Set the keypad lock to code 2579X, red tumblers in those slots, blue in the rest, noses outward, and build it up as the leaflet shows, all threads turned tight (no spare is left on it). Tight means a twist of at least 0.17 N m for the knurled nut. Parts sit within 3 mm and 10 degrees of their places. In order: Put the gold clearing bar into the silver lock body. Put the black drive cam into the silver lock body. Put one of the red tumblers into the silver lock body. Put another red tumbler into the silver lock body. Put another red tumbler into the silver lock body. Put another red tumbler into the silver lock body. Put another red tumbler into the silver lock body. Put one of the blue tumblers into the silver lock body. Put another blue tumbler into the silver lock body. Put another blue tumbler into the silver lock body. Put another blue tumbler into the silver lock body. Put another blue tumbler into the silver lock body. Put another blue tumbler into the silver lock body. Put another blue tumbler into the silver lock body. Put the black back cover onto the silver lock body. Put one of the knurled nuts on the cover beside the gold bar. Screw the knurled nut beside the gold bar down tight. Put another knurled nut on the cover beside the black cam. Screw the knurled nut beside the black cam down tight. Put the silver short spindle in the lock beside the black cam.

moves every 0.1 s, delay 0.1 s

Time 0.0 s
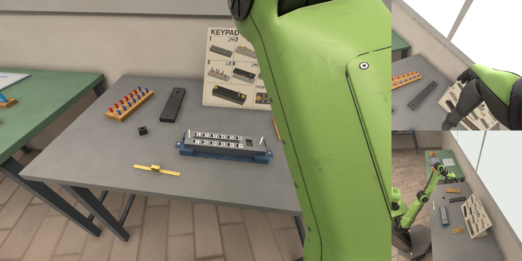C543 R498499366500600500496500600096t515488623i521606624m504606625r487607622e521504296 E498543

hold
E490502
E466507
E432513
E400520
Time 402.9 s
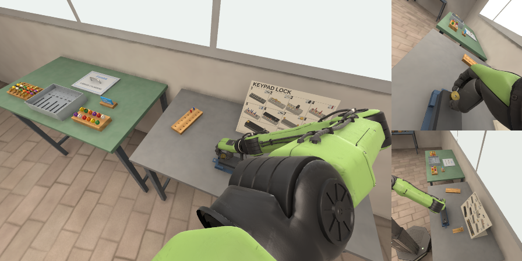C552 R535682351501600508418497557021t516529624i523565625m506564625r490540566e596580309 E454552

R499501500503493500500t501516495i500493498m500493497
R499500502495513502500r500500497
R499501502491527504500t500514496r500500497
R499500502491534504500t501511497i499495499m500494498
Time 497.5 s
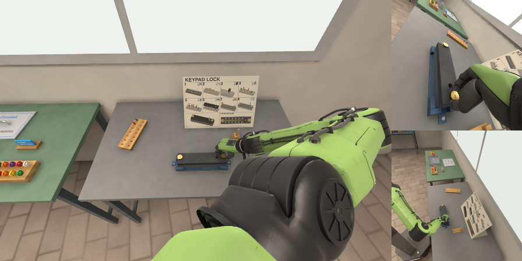C552 R536682352501600509416496553019t516530624i523564625m506562625r490540565e596580310 E454552

R500500501494537503500t500510498i499494499m500495499r500500497
R500499501497540502500t502511497r500500497
R500499500499539502500t503510498m500497500r500500497
R500499499501538501500t504510497m500498499r500501497
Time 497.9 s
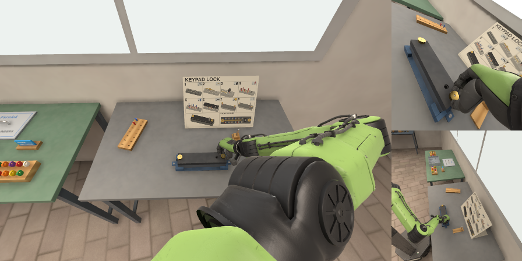C552 R536682352499600500451500587016t513531624i524563625m506560624r490540561e597584306 E454552

R499500499502537500500i499495498r500501497
R498500500501537499500
R498500500500537499500t504508498m500499500r500501498
R498500501499539499500i499496499
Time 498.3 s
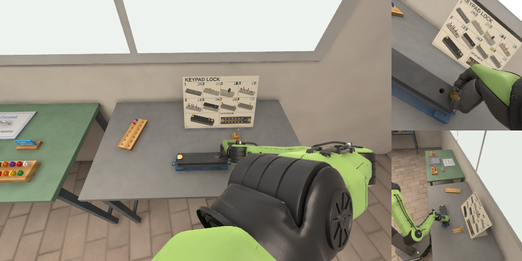C552 R536682351499600502503498600015t513531623i524563625m506560624r490541557e594600295 E454552

R498499502498540500500t506509498i499495499r500501499
R498499502499540500500t508509498
R498499502499540500500
R497499503500541500500t510507499i499496499m500499499
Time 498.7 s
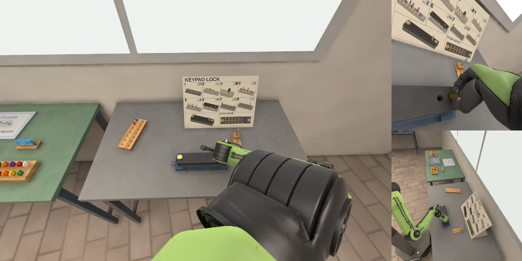C552 R536682351500600500557500582014t510532623i523562625m506559624r490543556e582616290 E454552

R496499503502540500500t508504499i500498499
R496499503503536500500t503501500i500499500m500501500
R497499504504530499500t501499500i500501500
R498499504503519499500t502497500i500502500m500503501
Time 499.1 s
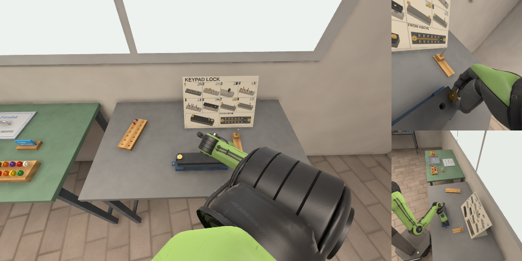C552 R536682351501600502592499539013t508532623i523562625m506558623r490543556e569626292 E454552

Rt502497500i500503500m500503500
Rt501497500i500504500m500504500
Rt503494501i500505500m500509500r500498504
Rt505495501i500504500m500508501r500499505
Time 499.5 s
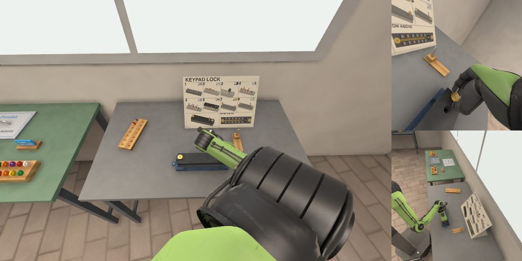C552 R536682351502600504597497523022t509528623i523566625m506563624r490543556e564627294 E454552

Rt504497501r500499505
R500500501499492501500r500499506
R500500501497478501500t501500500i500501500r500499505
R501500500496465501500
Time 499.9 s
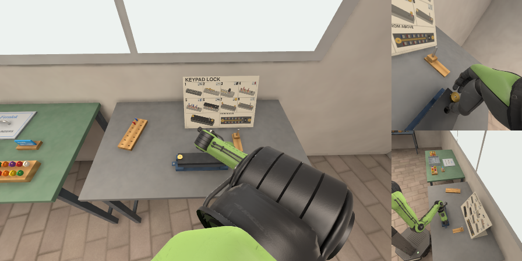C552 R536682351501600504596498527032t514523624i523570625m506571625r490541562e566627293 E454552

R501500499497456501500t501500500
R500500500499452500500r500500501
R499500500500452500500
R499500499501454500500
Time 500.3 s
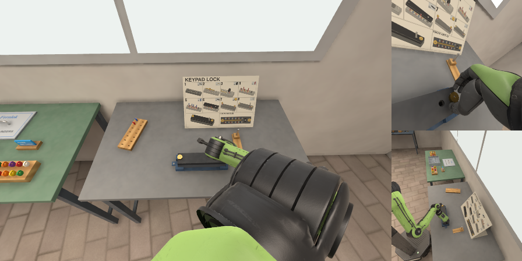C552 R536682352500600500565500576032t515523624i523570625m506571625r490540566e580619290 E454552

R499500499501457501500
R500500500501462501500t500508500i500493500m500492500
R500500500500468502500t500503500i500499500m500499500
R499500500500478502500t501511497i500495499m500495498r500500498
